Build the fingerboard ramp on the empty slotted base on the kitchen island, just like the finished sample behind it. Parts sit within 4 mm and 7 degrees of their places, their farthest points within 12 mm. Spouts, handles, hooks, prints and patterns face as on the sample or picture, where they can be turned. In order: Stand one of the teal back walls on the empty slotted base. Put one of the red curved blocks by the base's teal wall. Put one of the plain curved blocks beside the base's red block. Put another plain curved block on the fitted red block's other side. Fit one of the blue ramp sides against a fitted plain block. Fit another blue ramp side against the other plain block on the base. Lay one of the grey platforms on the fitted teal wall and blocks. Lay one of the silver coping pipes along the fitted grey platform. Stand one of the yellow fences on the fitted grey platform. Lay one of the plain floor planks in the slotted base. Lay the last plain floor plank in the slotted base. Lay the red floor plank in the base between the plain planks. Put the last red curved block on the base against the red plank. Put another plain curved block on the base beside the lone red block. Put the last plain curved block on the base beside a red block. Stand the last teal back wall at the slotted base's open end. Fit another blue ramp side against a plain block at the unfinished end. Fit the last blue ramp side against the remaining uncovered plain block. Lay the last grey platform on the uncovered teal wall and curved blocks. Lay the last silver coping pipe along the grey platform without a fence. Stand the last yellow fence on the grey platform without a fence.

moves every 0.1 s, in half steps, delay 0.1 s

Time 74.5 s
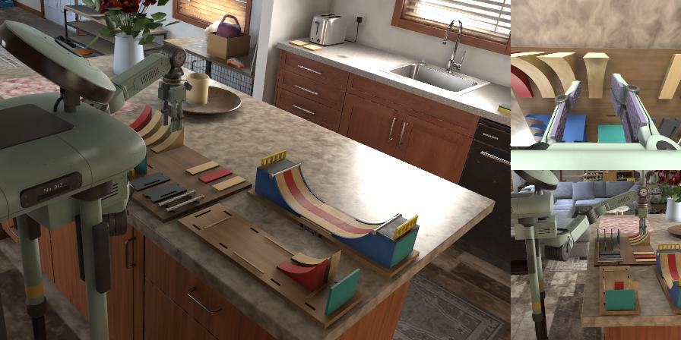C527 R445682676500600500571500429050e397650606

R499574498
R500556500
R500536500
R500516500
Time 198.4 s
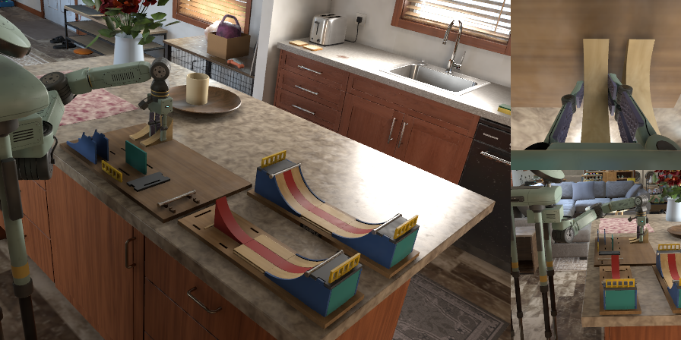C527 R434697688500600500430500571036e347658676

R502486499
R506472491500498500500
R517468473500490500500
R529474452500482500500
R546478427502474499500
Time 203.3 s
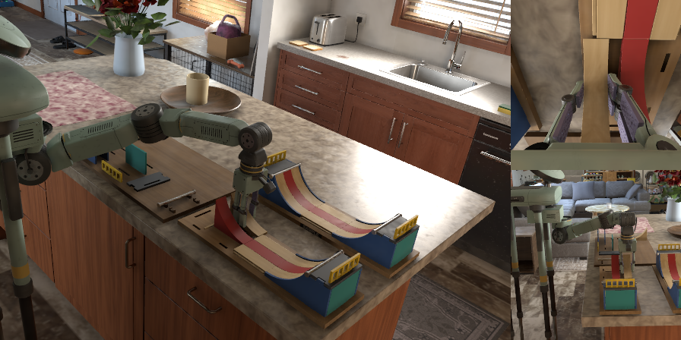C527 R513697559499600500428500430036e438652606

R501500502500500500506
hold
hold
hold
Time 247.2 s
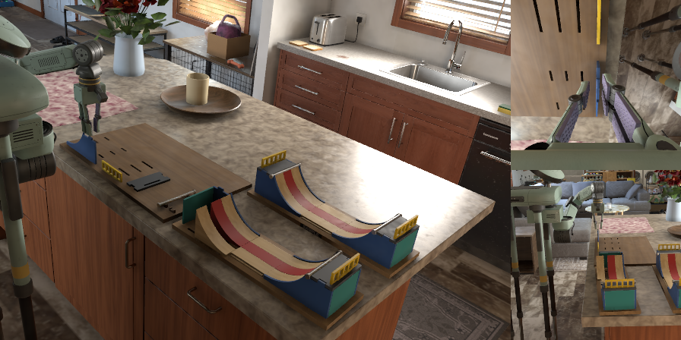C527 R385673639501600500429501430021e304648655

Re492492489
hold
hold
R500514503
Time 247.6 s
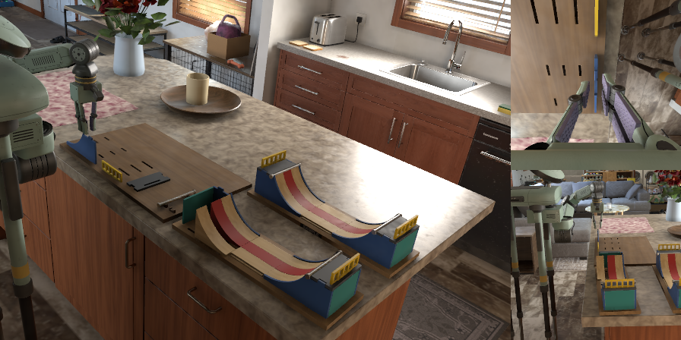C527 R383673640500600500429500430021e300646651

R500532503
R498554501
R500566500
R500560500
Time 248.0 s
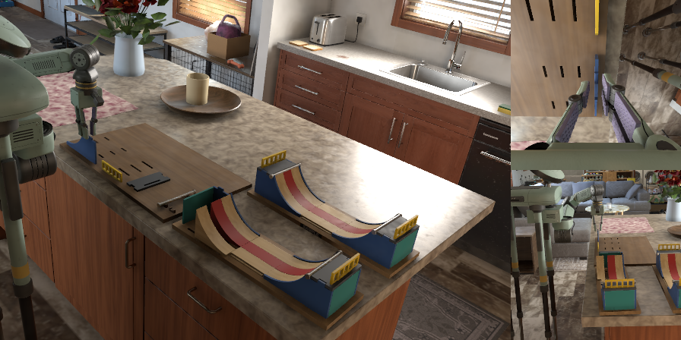C527 R383680640500600500429500430021e299649652

R500542500
R500522500
hold
hold
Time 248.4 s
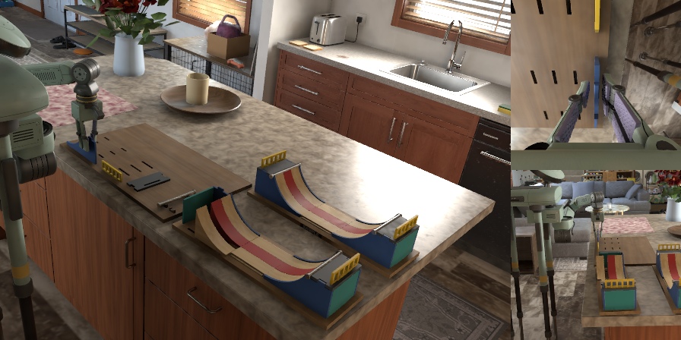C527 R383689640500600500429500430021e298654653

R500498500500502500479
hold
hold
hold
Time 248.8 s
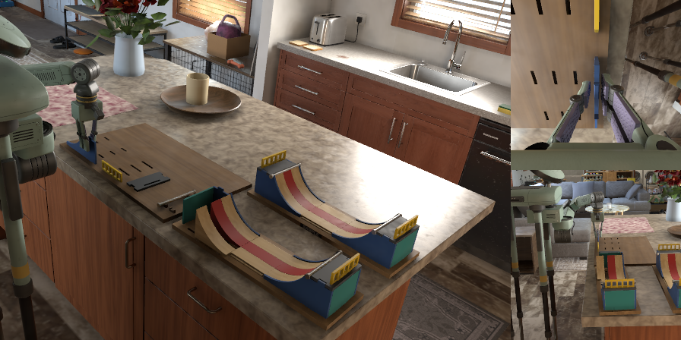C527 R383689640500600500428500430014e298654653

hold
hold
hold
hold
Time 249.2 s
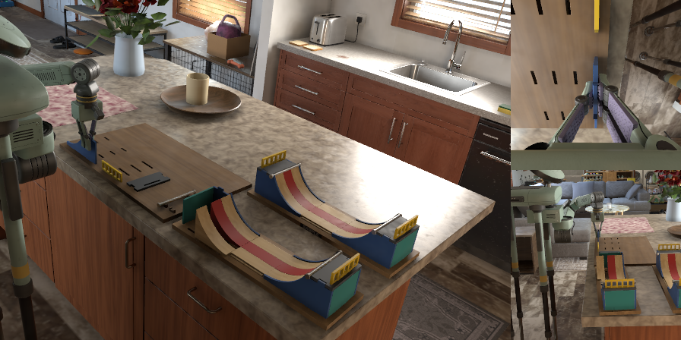C527 R383689640500600500428500430005e298654653

hold
hold
R500486500
R500468500e502480493
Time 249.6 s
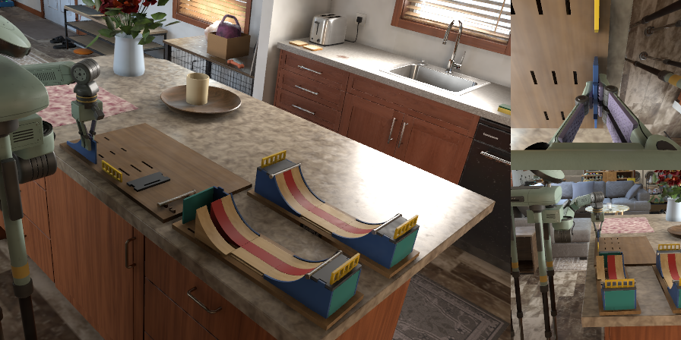C527 R383689640500600500429500430005e298654653

R504448495500502500500e508470494
R507440490500508500500e519466499
R517448480500518500500
R524468472498526501500
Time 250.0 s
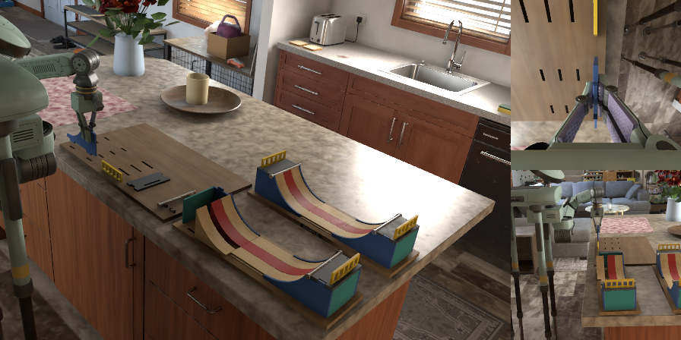C527 R384680639500600500427501432005e300649652

R533484464500532500500
R536490458500536500500
R540492456500540500500
R540492456498540501500
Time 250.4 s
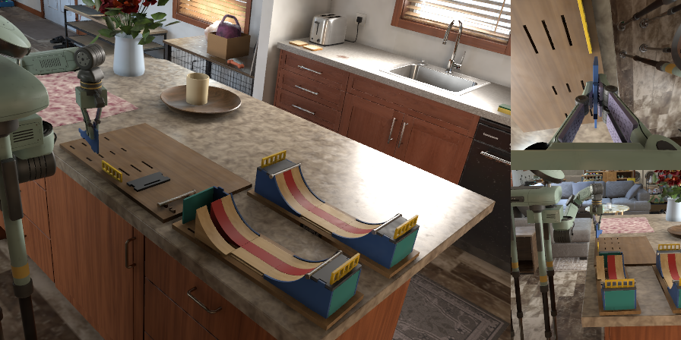C527 R390675632500600501414500449005e309645657

R538490457499540498500e558482522
R539490454499540498500
R539490454499540498500
R540492456500540500500
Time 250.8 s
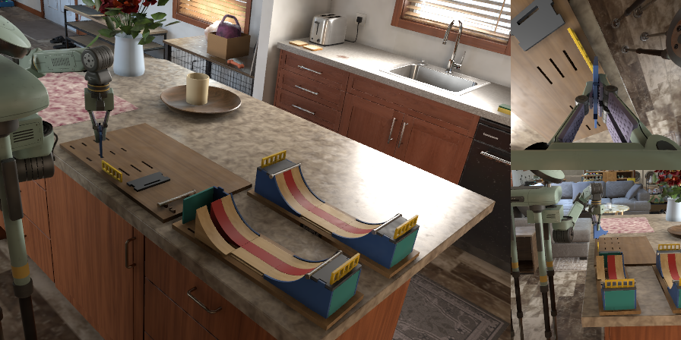C527 R398673623500600500403500476005e322641662

R538492457500538500500
R537492456500538500500
R537490456499540498500
R538490457499540498500e568484502
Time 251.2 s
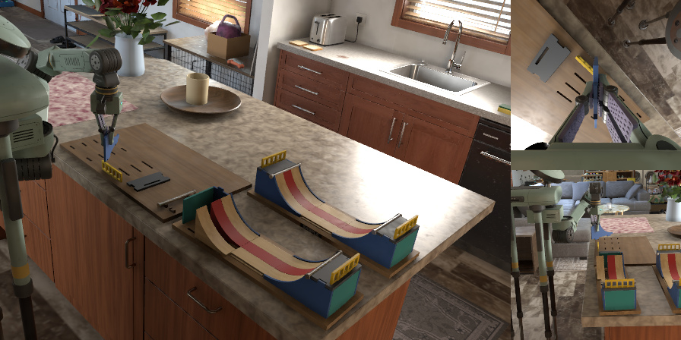C527 R406671614500600500400500504005e337637665

R540490456500538500500
R540492456500538500500
R540492456500540500500e582496500
R538490457499540498500e596514506
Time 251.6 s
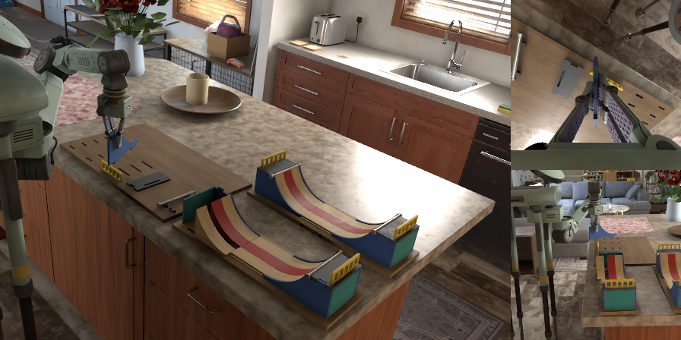C527 R414669605500600501405500532005e352634665

R538490457499540498500e597514501
R539490454500540500500
R537492456500538500500
R539490454499540498500
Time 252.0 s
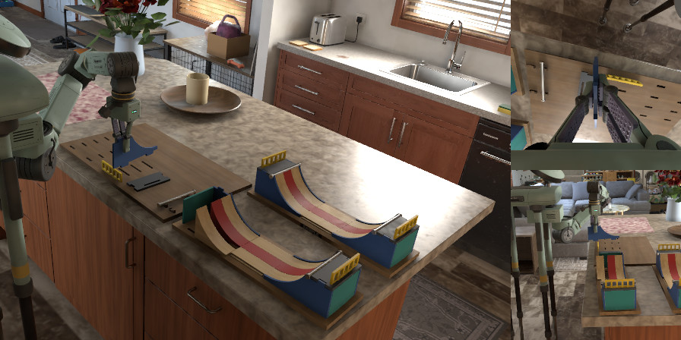C527 R422667596500600500418500557005e371635664

R540492456499540498500
R540490456500540500500
R538490457500538500500
R538490457499540498500
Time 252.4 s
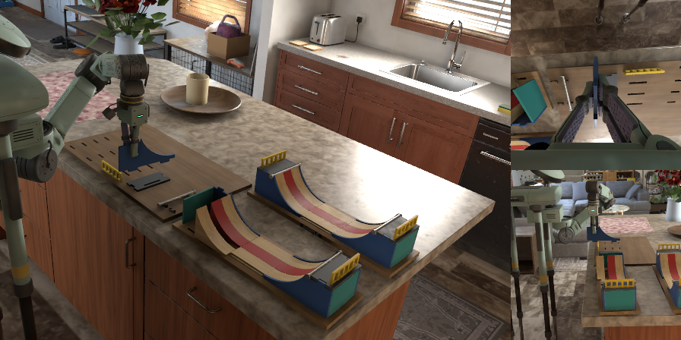C527 R430665586500600500438500578005e386634659

R540492456499540498500
R539490454499540498500
R539490454500538500500e553500461
R538490457500538500500e548500460
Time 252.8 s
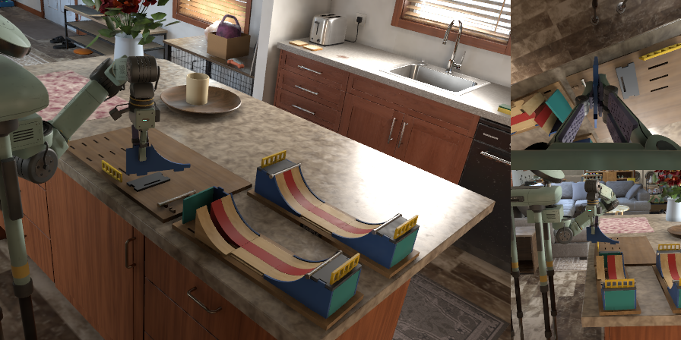C527 R438663577500600500462500593005e400635652

R538492457499538498500
R537492456499540498500
R537492456499540498500
R538490457500540500500
